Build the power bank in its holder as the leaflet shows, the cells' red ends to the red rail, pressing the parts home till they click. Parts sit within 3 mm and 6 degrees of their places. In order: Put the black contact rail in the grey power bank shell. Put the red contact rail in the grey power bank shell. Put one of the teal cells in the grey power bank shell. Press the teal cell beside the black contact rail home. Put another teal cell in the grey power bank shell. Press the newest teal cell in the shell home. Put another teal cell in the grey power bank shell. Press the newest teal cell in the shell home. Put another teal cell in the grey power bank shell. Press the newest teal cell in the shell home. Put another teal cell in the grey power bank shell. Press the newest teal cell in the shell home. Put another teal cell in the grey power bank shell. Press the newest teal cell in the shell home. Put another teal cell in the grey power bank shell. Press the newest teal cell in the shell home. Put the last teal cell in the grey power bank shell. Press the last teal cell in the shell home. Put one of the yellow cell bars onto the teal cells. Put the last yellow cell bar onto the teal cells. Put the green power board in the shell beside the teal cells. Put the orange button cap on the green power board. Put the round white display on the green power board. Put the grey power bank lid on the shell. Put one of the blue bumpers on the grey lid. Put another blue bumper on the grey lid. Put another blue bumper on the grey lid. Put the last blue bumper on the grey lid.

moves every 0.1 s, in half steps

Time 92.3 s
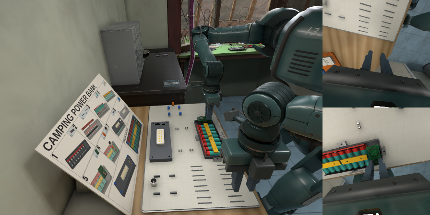C531 R546613411499600501500499600015e549540483 L542593311501600500600499500023e593531257

R502518499
R500506500
hold
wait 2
R502502499500502500500
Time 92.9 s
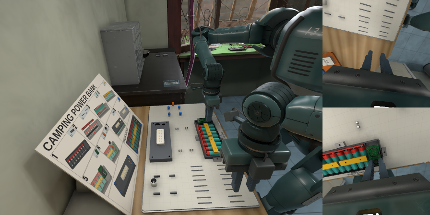C531 R546614411499600501499499600015e549541483 L542593311501600500600499500023e593531257

R502506499
R502514499
R500520500
R500516500
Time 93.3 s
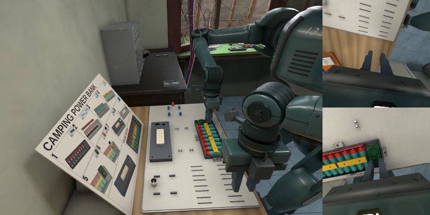C531 R546617411499600501500499600015e549543482 L542593311501600500600499500023e593531257

R500510500
R500506500
hold
hold
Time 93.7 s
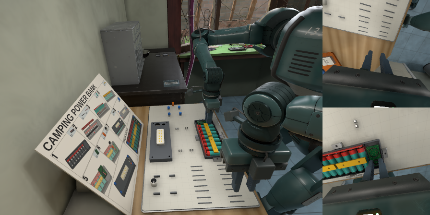C531 R546618410499600501500499600015e549543482 L542593311501600500600499500023e593531257

R500518500
R500528500
R501530502
R501526502
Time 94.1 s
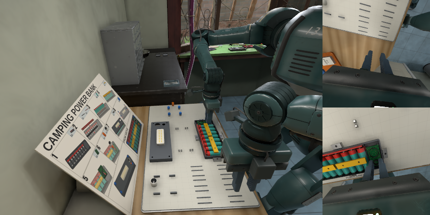C531 R546618411498600501500499600015e549543482 L542593311501600500600499500023e593531257

R501512502
R501498502
R500496500
R500496500
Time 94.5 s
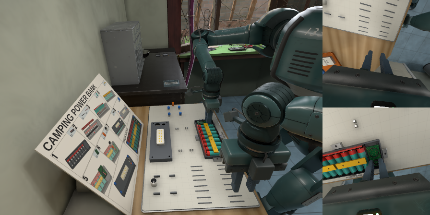C531 R546618411499600501500499600015e549543482 L542593311501600500600499500023e593531257

hold
hold
R500500500500500500510
R500500500500500500506
hold
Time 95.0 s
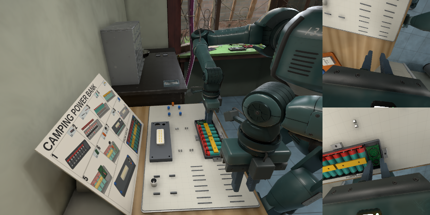C531 R546618411499600502500498600021e549543482 L542593311501600500600499500023e593531257

hold
R500488500
R498476504500498500500
R485474520498484501500
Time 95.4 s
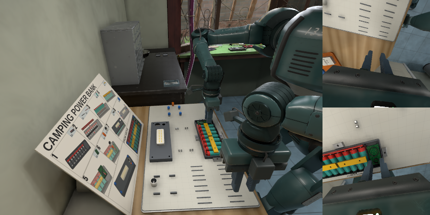C531 R546615411499600501500499600021e549542483 L542593311501600500600499500023e593531257

R468478539498468501503e519472533
R448488566500446500500e532470552
R432496587500428500500e541476557
R423500599500420500500e544482554
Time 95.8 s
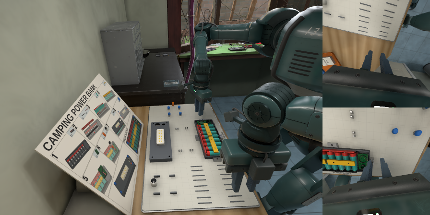C531 R538612421499600501470499595024e555536493 L542593311501600500600499500023e593531257

R420500601500418500500
R419502603500416500500
R420502599500416500500
R430500588501426502500
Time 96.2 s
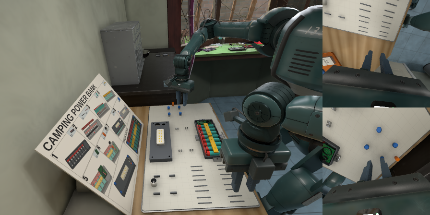C531 R518612446500600500417500555024e563534501 L542593311501600500600499500023e593531257

R445502571501440502500
R467506542501462502500
R485508520501482502500
R495506507
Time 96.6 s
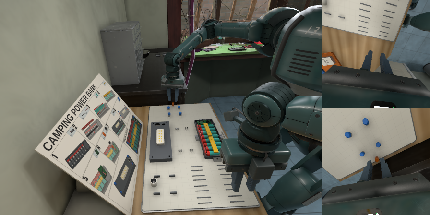C531 R510613456499600501404499528024e565535503 L542593311501600500600499500023e593531257

R498502501500498500500
R500500500
hold
R500502500
R500514500500502500500
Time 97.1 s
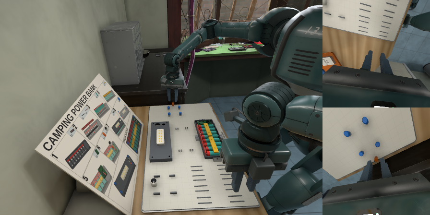C531 R510613456499600501404499527024e565535503 L542593311501600500600499500023e593531257

R500526500
R500524500500502500500
R500516500
hold
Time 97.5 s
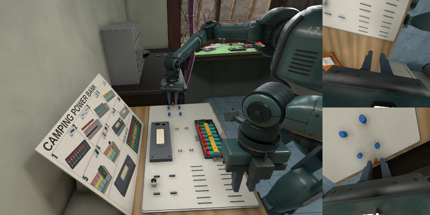C531 R510618456500600501404499528024e564537502 L542593311501600500600499500023e593531257

hold
R502500499500500500476
hold
R500500500
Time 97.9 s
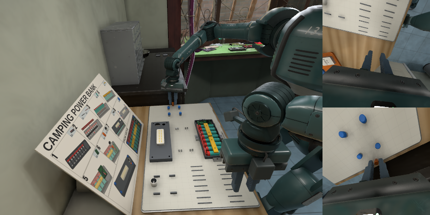C531 R510618456500600501404499528017e564537502 L542593311501600500600499500023e593531257

hold
hold
hold
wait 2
R500482500
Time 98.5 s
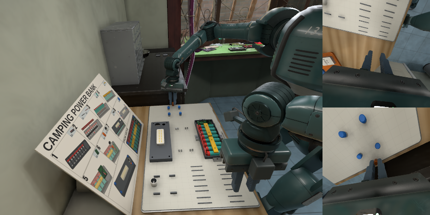C531 R510618456500600501404499528010e564537502 L542593311501600500600499500023e593531257

R502464496
R513458481e503476503 Le500502500
R529466463
R552480434
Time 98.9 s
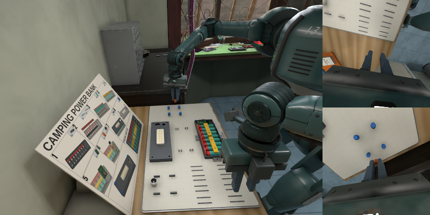C531 R515610451499600501404499529010e564533503 L542593311501600500600499500023e593531257

R570492409500498500500
R582498394
R585500392500498500500
R586500394500498500500e451502447
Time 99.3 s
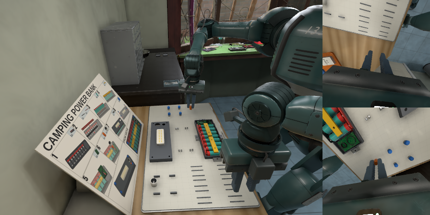C531 R532609428498600501404498527010e559534497 L542593311501600500600499500023e593531257

R583500396499498498500e448502434
R568502413499498498500
R549504437
R528514464
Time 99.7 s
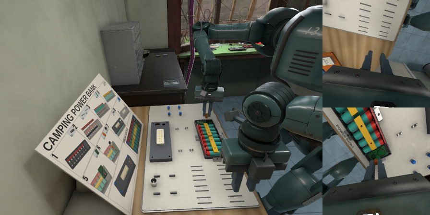C531 R545610411498600501403498526010e549535484 L542593311501600500600499500023e593531257

R511520486
R503516497
hold
hold
hold
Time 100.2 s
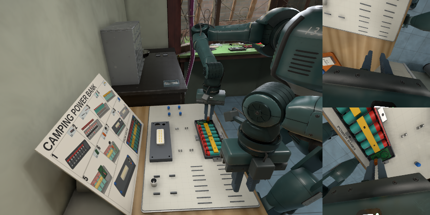C531 R546613411499600501403498526010e548537482 L542593311501600500600499500023e593531257

R498506501
R498512501
R498516501
R499514498
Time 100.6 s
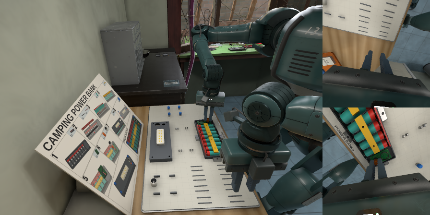C531 R546615411499600501403499526010e548538482 L542593311501600500600499500023e593531257

hold
hold
R498514501
R500522500
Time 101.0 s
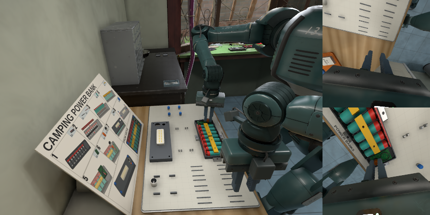C531 R546616411499600501403499526010e548539482 L542593311501600500600499500023e593531257

R498522501
R498518501
R498508501
R498496501
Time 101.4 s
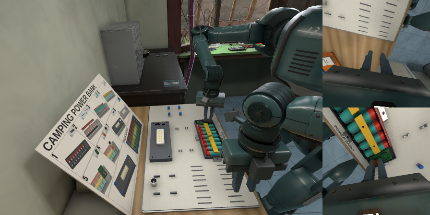C531 R546616411499600501403499526010e548539482 L542593311501600500600499500023e593531257

R498494501
hold
hold
hold
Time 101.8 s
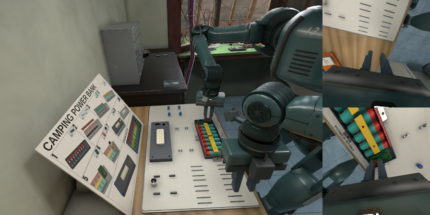C531 R546615411499600501403499526010e548539482 L542593311501600500600499500023e593531257

R500500500500500500510 L482500510500500500510
R500502500500500500508 L458500521
L424500536
R500498500 L397504551e399492554
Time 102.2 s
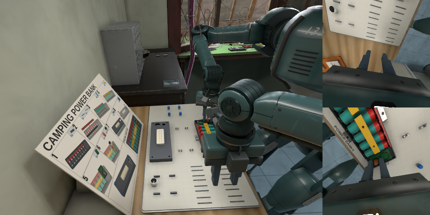C531 R545616411499600501403499526018e548539482 L530593317501600500600499500033e583531261

R500482500 L380516559e392496570
R498462504 L376532563e393506585
R496438524 L373554563e401524594
R494420549 L376566560e410530602
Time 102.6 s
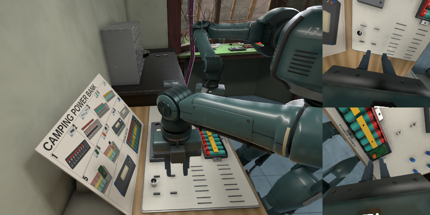C531 R545605414499600501403499526018e550534485 L503602330502600500600498500033e560532278

R490418586e563450583 L398570549e429540594
R486428615e589458600 L422566538e451540579
R484452629 L457552520
R485478636 L482536507
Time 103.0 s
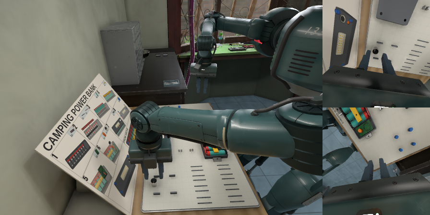C531 R542593435499600500403499526018e568527505 L489614337501600500600499500033e549540295

R485492634 L496516501
R486498625
R489502597503502500500
R494502562
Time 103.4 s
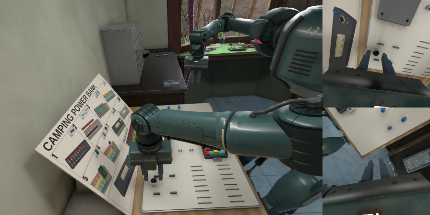C531 R540592462499600500404499527018e589530517 L489616337500600500600500499033e549541296

R496502529
hold
hold
hold
L499510498
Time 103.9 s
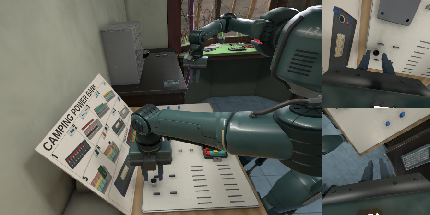C531 R539592464499600501404499527018e592531518 L489616337500600500600500499033e549541296

L499520498500502497500
R500500500 L500524500
L500518500
L500510500
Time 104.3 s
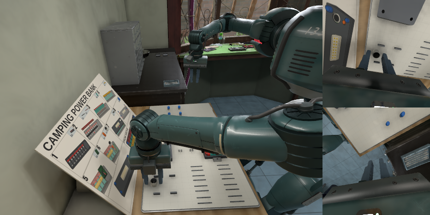C531 R539592464499600501404499527018e592531518 L489620336502600500600498499033e549543297

hold
hold
L500500500500500500467
hold
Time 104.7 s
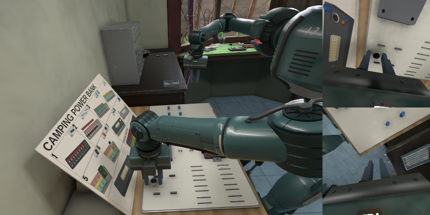C531 R539592464499600501404499527018e592531518 L489620336502600500600498499026e548544297

hold
hold
hold
hold
L500482500
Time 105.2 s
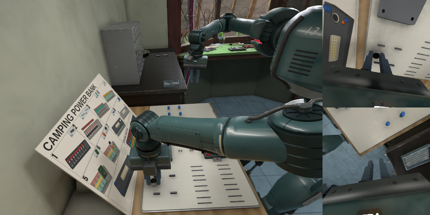C531 R539592464499600501404499527018e592531518 L489620336502600500600498499020e548544297

L501464502
L510454515500496500500
L524458532500490500500
L544470560500480500500
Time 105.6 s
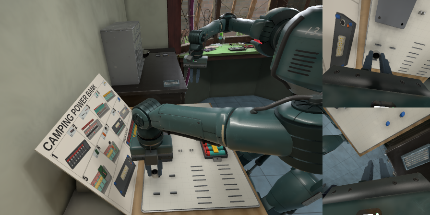C531 R539592464499600501404499527018e592531518 L491612340501600500600499502020e549539296

L561486584500472500500
L571496600500468500500
L575500604500468500500
L576500606500468500500
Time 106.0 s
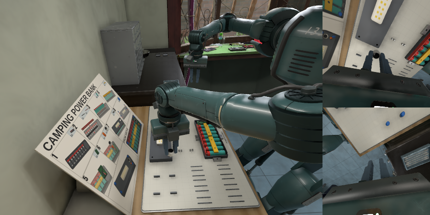C531 R539592464499600501404499527018e592531518 L505610360500600500597500524020e547538300

L577500607502466499500
L575502607502464499500
L573502605500466500500e482502569
L575500604500466500500e484498575
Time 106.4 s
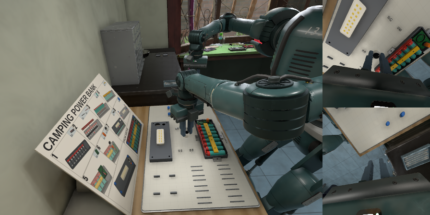C531 R539592464499600501404499527018e592530518 L521610383500600500588500547020e543539313

L575500604500466500500
L572500601500468500500
L563502590500470500500
L545508564500478500500
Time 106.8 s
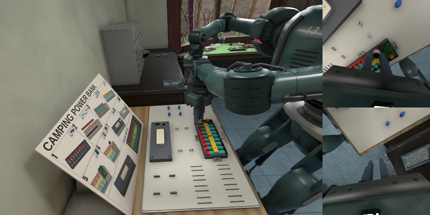C531 R539592464499600501404499527018e592530518 L537610404500600499574501567020e541540331

L527514540502488499500
R500500500 L514522517502494499500
L504526505
L500518500
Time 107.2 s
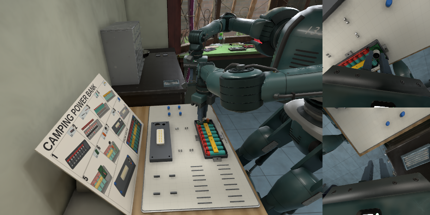C531 R539592464499600501404499527018e592530518 L540614410500600499570500571020e541543336

hold
hold
hold
L499508498
L499514498
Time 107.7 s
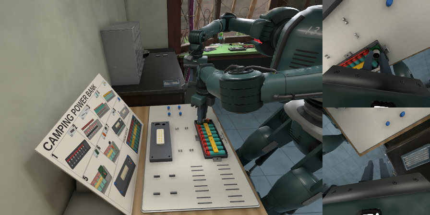C531 R539592464499600501404499527018e592530518 L540615410500600500570500571020e542544336

L500512500
L500508500
hold
hold
L500516500
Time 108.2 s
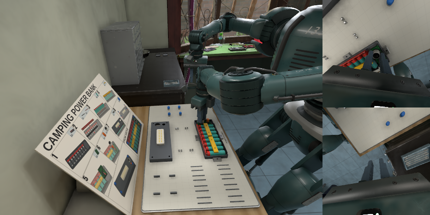C531 R539592464499600501404499527018e592530518 L540617410500600500570500571020e542544336

L500524500
L499526498
L499522498500500500500
L499510498
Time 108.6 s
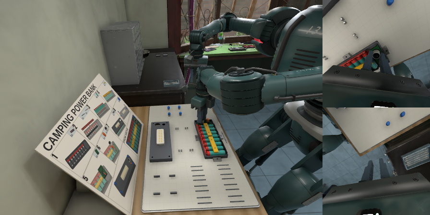C531 R540592464499600501404499527018e592530518 L540617410500600500570500571020e542545337

L499498498
L499496498
hold
hold
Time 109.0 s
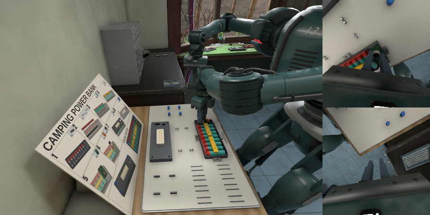C531 R539592465499600501404499527018e592530518 L540617410500600500570500571020e542545336

hold
L500500500500500500510
L500502500500500500508
hold
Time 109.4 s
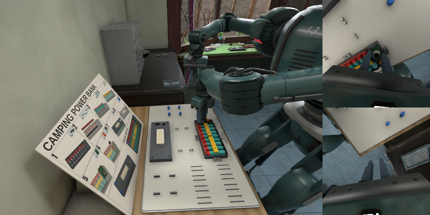C531 R539592464499600501404499527018e592530518 L540617410500600500570500571028e542545336

L500498500
L500484500
L499470498500502500500
L486476493500508500500
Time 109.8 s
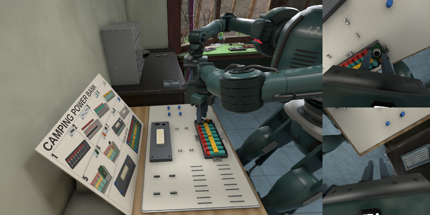C531 R539592464499600501404499527018e592530518 L540613409500600500571500570028e541543336

L469490484500516500514
L438500468500530500500
L412500456500542500500
L396500448500550500500
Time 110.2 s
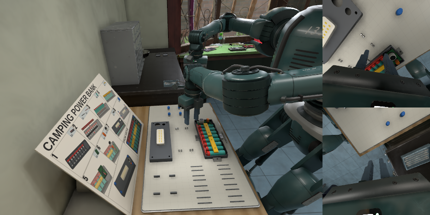C531 R539592464499600501404499527018e592530518 L525613402500600500586500551042e541541331

L389500446500554500500
L389500446500554500500
L392500446500552500500
L409500455500546500500
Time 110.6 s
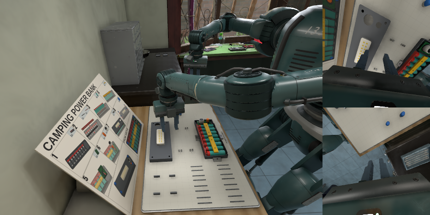C531 R539592464499600501404499527018e592530518 L504613391501600500598499519042e541542328

L431500466500536503500
L461504480500522503500
L482506491
L496506498500504500500
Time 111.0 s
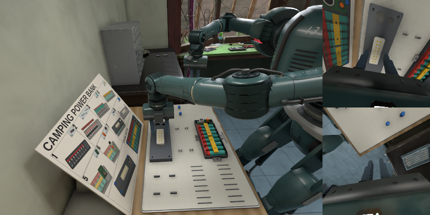C531 R539592464499600501404499527018e592530518 L494614386501600500600499501042e541543330

hold
hold
hold
L498512501498498501500
L498524501
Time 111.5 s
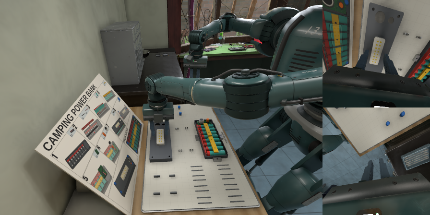C531 R539592464499600501404499527018e592530518 L494615386500600499600500501042e541543330

L501524502
L500516500
hold
hold
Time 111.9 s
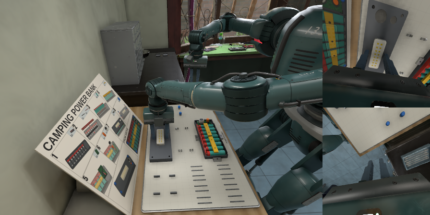C531 R539592464499600501404499527018e592530518 L494618386500600499600500501042e542545331

L500500500500500500460
L500500500500500500460
L500500500500500500460
L500500500500500500467
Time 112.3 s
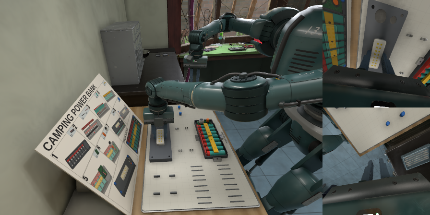C531 R539592464499600501404499527018e592530518 L494618386500600499600500501030e542545331

hold
hold
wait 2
L500472500
L503448500
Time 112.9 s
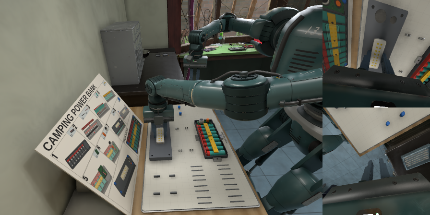C531 R539592464499600501404499527018e592530518 L494615386500600499600500501029e541544331

L510450500
L526470500
L557484500
L589490502
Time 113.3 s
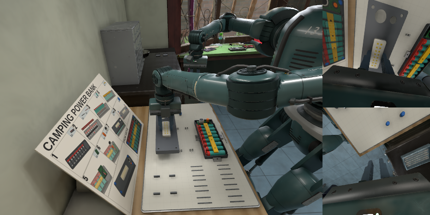C531 R539592465499600501404499527018e592530518 L503609387500600499600500501029e541539325

L612496501
L623500502
L629502503
L625500501
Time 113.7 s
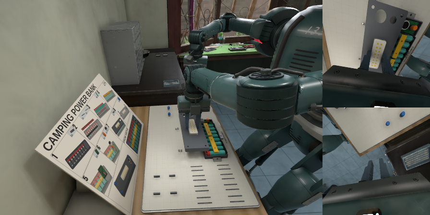C531 R539592464499600501404499527018e592530518 L529608387500600500600500501029e542538315

L604502500e501492489
Re500496500 L577506499e500498497
L544512500e500504503
L517518502e500508503
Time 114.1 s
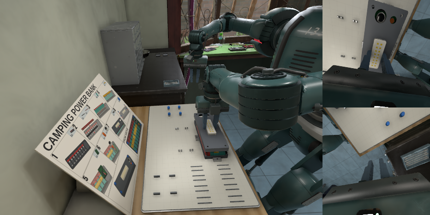C531 R539592464499600501404499527018e592530518 L543609387500600499600500501029e542537314

L504514502e500508503
L501504502500502500500
hold
hold
